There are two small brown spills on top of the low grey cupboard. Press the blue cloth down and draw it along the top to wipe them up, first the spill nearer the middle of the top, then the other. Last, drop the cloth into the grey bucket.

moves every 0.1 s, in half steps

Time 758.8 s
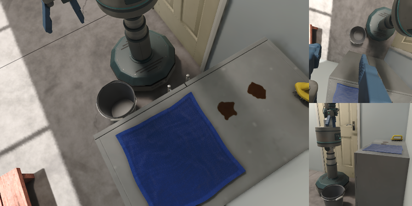C569 R428626371500600500586500551090e443489430

R500498502
R511500492498500498500
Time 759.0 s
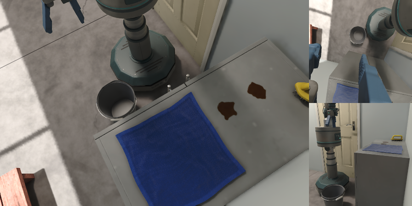C569 R428626371500600500586500551090e443489430

R527504478495500497500
R546508458493500493500
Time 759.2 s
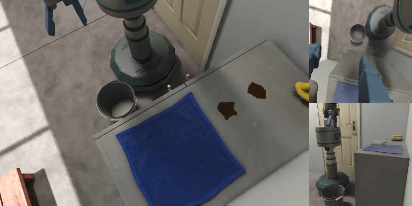C569 R431627368501600498586500551090e444489429

R562514442491500491500
R574516431488500490500
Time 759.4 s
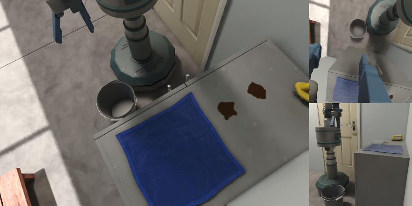C569 R438629361505600495586499551090e445491425

R579516427486500488500
R579516427486500486500
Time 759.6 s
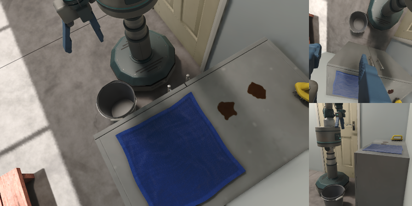C569 R447631353509599490586497551090e447493420

R579518425486500486500
R579518425486500486500
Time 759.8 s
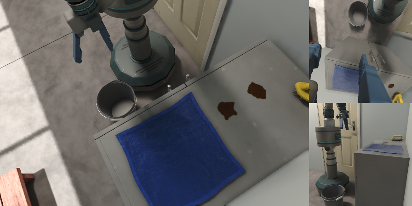C569 R455633345513598486586496551090e450496415

R579516425486500486500
R579514425486500486500
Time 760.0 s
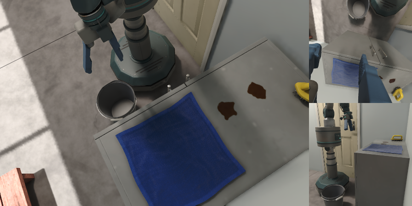C569 R463635337518597482586494551090e452499410

R579514425486500486500
R579516425486500488500
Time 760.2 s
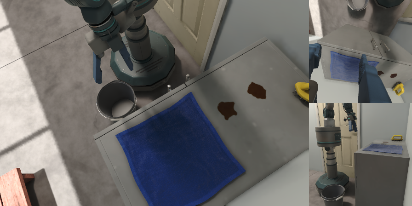C569 R472637329522595477585492552090e455503406

R579516425486500488500
R581516424486500486500
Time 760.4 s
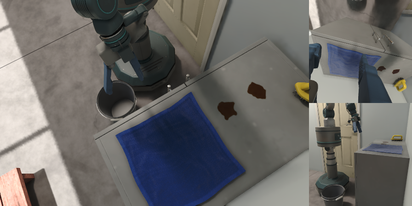C569 R480639320526593473585491552090e458507401

R579516425486500486500
R579514425484500486500
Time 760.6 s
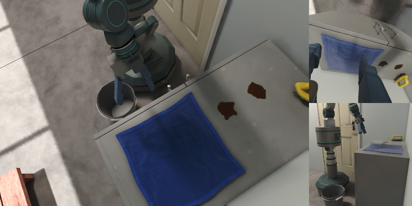C569 R488641312530590469584490553090e461511396

R579514425484500486500
R579516425484500486500
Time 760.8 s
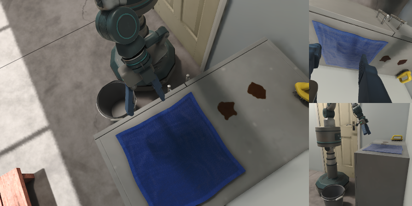C569 R497643304534587465584488553090e464516392

R577518425481500483500
R572524430483500484500
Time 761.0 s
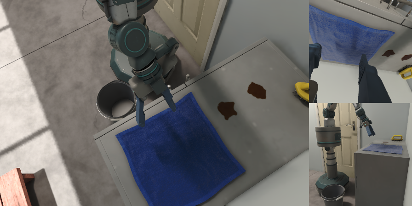C569 R505645296539583460583487554090e467522388

R561530438
R556538446493500495500
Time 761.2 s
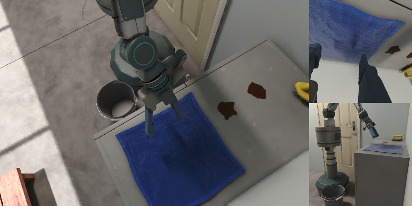C569 R511649290541581458583486554090e470528384

R553546451
R542548461
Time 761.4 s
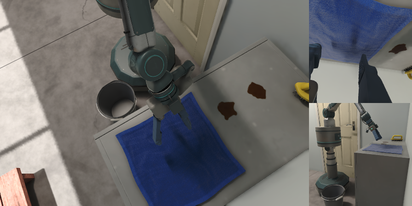C569 R517654285542580457583486555090e473535381

R532544471
R518528483
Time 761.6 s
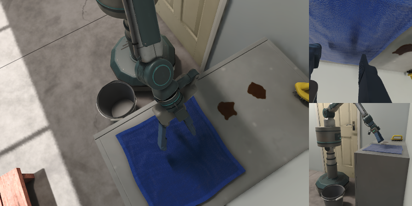C569 R519659282542580457583486555090e476542378

R507510495
hold
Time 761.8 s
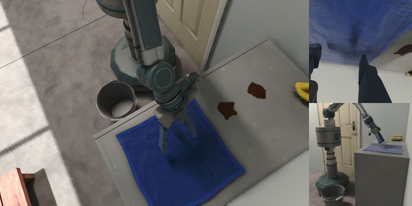C569 R520660281542580457583486555090e476544377

R499498504500500500500
hold
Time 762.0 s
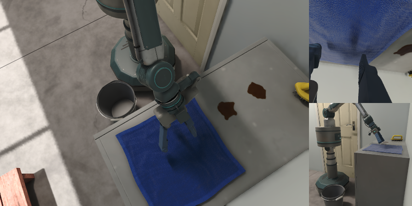C569 R520660282542580457583486555090e476544377

hold
hold
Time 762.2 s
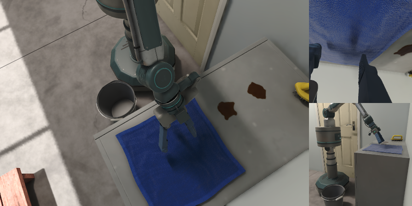C569 R520660281542580457583486555090e476544377

hold
R501496504
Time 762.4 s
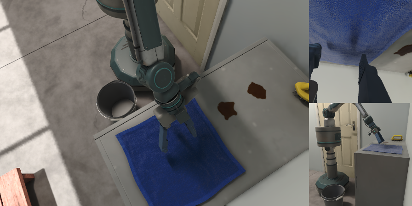C569 R520660281542580457583486555090e476544377

R501494506
hold
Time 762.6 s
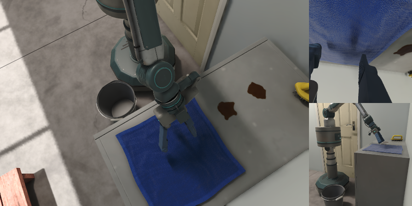C569 R520659282542580457583486555090e476544377

hold
hold
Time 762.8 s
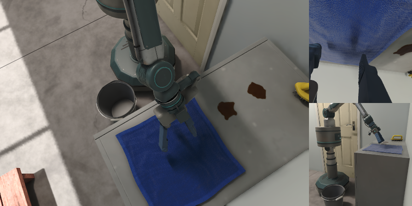C569 R520659282542580457583486555090e476543377

R507510495
R516522487
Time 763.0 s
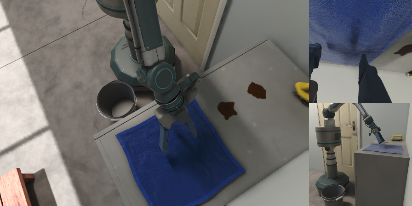C569 R521661281542580457583486555090e476545377

R523532480
R523530480
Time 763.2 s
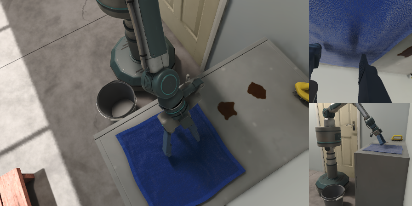C569 R523665278542580458583486555090e478549376

R518528485
R511524492
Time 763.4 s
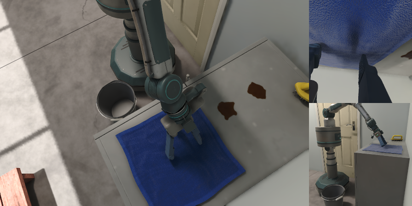C569 R525668276542580458583486555090e479554374

R504520497
R500516500498500500489
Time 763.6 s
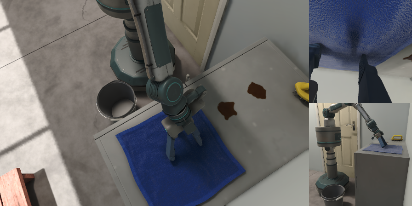C569 R525670276542580457583486555090e479557374

R500508502
R501502504498500502481
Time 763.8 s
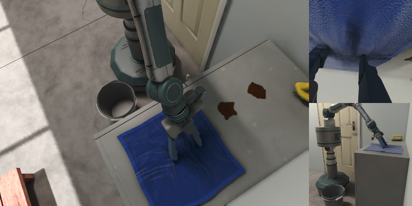C569 R525671276541580457583487555076e479557374

R501502506499500504500
R503504508499500504487
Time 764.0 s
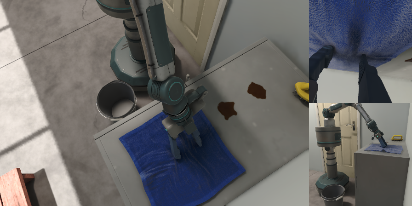C569 R525671276540581456583489555065e480557374

R503502506498500502500
R503502506498500500488
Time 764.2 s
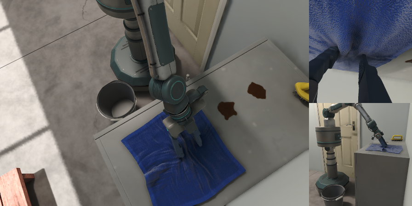C569 R525671276539581455583491555053e481557374

R501502506500500500500
R501502506502500500488
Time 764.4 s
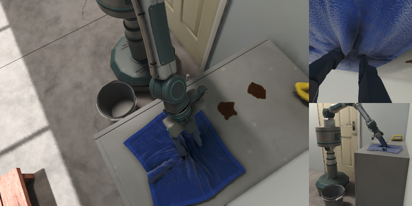C569 R525671276538581455583491555042e481557374

hold
R501502506502500498488
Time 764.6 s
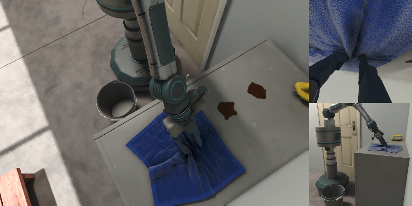C569 R525671276538581455583491555031e481557374

R501502506503500493500
R501500504505500491487
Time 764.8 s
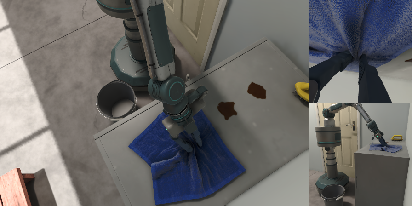C569 R525671276540580456583488554019e480557374

R501502504508500489500
R499502504510500486488
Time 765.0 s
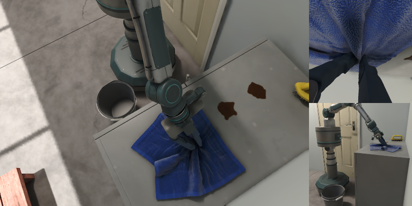C569 R525671276544580459582483554008e479558373

R499502504510500484500
R499502504508500487500
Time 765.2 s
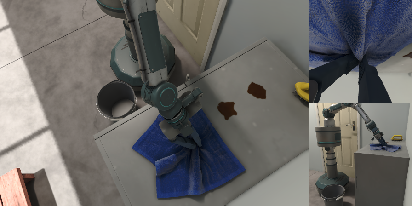C569 R525671276548579461581477553006e477560372

hold
R501500504502500498500
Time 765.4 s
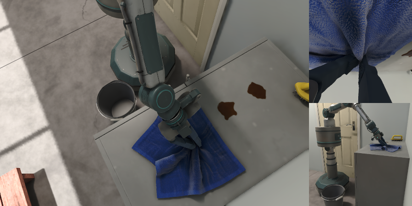C569 R525671276550578462581474553005e476561372

hold
hold
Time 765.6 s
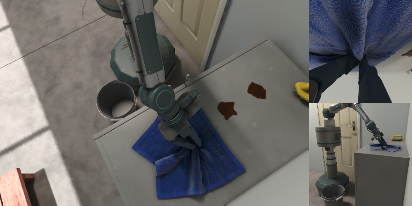C569 R525671276550578462581474553005e476561372

R515502520
R530502538
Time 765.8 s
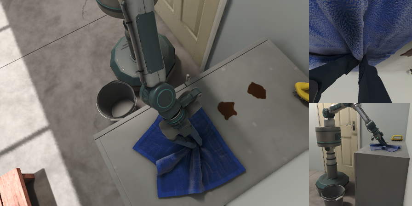C569 R527671277550578462581474553005e477560372

R545502554498498502500
R552502559499498504500
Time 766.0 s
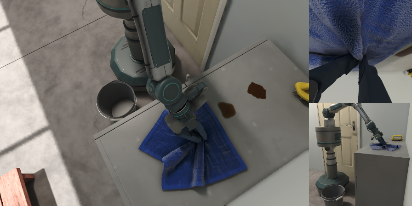C569 R531671283550578462580475554005e480557374

R552502561
R552502563500498502500
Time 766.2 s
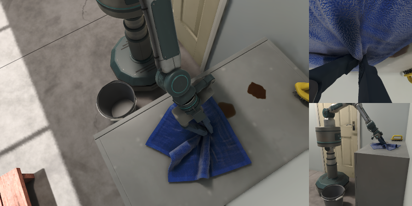C569 R537671288549578462581476554005e483554376

R552502561498498502500
R552502559499498504500
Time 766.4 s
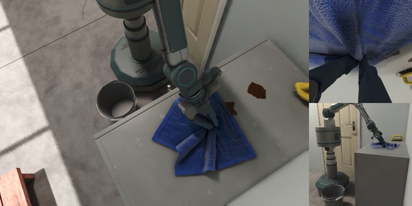C569 R542671294549578461580477555006e487551378

R551502555500496502500
R549502551500494502500
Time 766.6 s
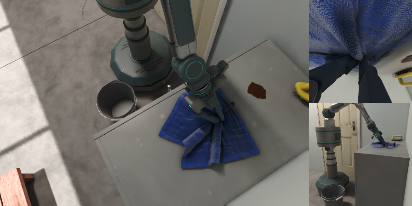C569 R547671299549579462580477556006e491549380

R548502547500492500500
R550502545500492500500
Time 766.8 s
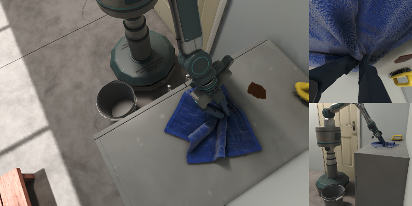C569 R552671303550579463578477558005e494548382

R551502540500490500500
R553502540500488500500
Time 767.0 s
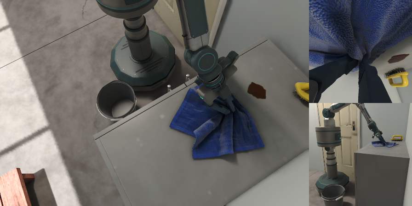C569 R558671307551579465576478561005e496548383

R553502540500488500500
R553502540500490500500
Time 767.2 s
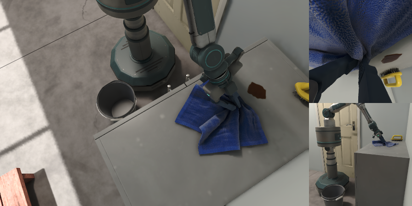C569 R563671310552579467574478564005e499548385

R553502538500490500500
R555502538500490500500
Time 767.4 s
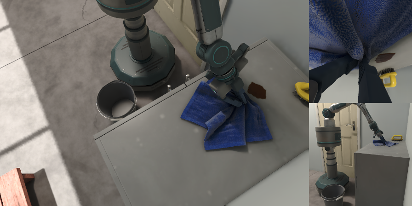C569 R569671314553579469572477566005e502548386

R555502538500490500500
R553502538500490500500
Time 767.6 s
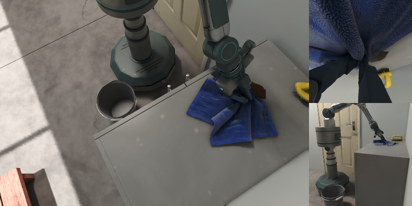C569 R574671317554579470570477568005e505548388

R553502538500490500500
R553502538500490500500
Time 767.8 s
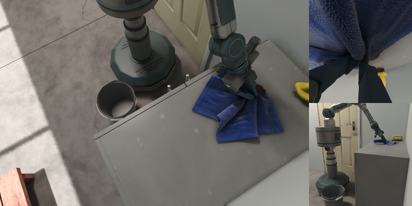C569 R580671321555579472567477570005e508549390

R553502538500490500500
R551502539500490500500
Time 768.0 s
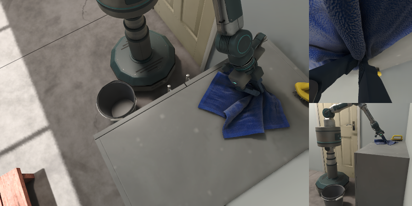C569 R585671324556579474565478572005e511549391

R548502537500490500500
R543502532500492500500
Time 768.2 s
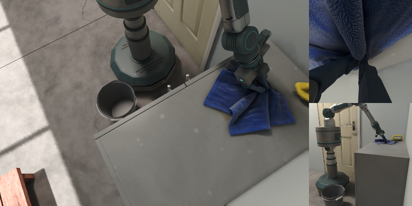C569 R590671327557579476563478574005e513550393

R528502522500494500500
hold
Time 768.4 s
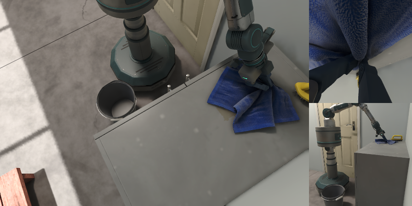C569 R592671329557579476562478575005e515550394

hold
hold
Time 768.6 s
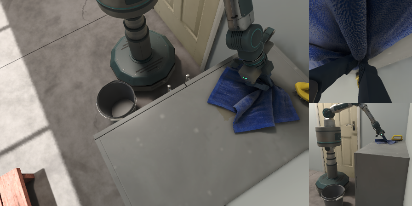C569 R592671329557579477562478575005e515551394

R481502493500502500500
R460502480500506500500
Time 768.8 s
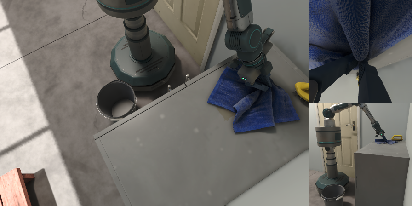C569 R591671328557579476563477575005e514550394

R442502469500510500500
R436502466500510500500
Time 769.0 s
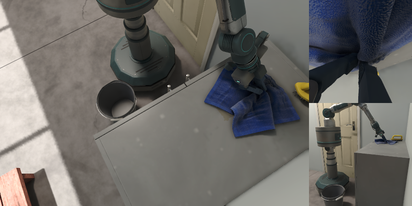C569 R585671324556578474565477572005e512550392

R434494470500510502500
R434480478500510502500
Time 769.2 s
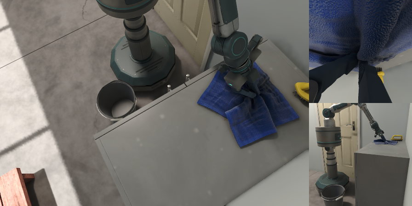C569 R579670321555579472568477570005e509548390

R434452494500510500500
R435426510500510500500
